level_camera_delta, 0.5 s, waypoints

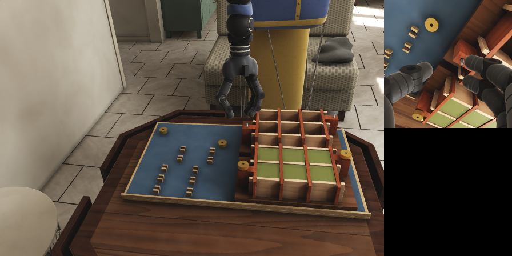R 102 586 928, -3 97 -22, 95 10 30, 42, tips 0 -33 176, 15 32 178, -15 32 178. Camera 1493, -5 57 82, 100 8 0

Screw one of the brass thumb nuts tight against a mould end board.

R451534507521407510491t500504500i500496500m500496500
